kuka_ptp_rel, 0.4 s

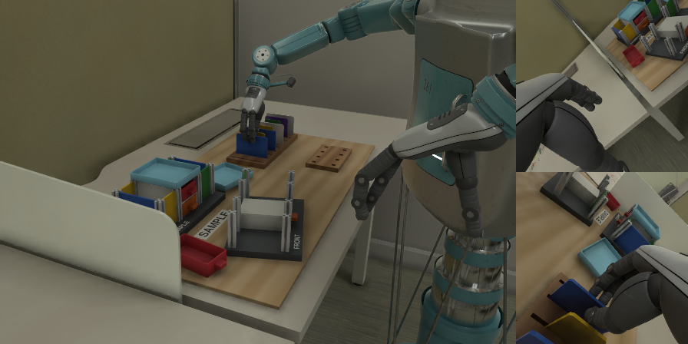R joints 50 78 -66 80 129 -52 -83, 434 -449 830, 3 4 -100, 50 87 5, 12, tips 15 33 124, 24 61 125, 6 60 125. L joints 52 119 -52 139 106 -36 -8, 329 362 1022, 0 0 -100, -87 50 0, 96, tips 15 12 123, 21 -106 124, 4 -106 125. Torso joints 295. Base. Camera 561 808 1278, -11 -91 -40, -99 11 2

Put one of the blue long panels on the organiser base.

R: GRIP(0.9)
R: SET_thumb({thumb_x 0.8, thumb_y 5.6, thumb_z 0.0})
R: SET_index({index_x 0.1, index_y -6.8, index_z 0.1})
R: SET_middle({middle_x 0.0, middle_y -5.6, middle_z 0.3})
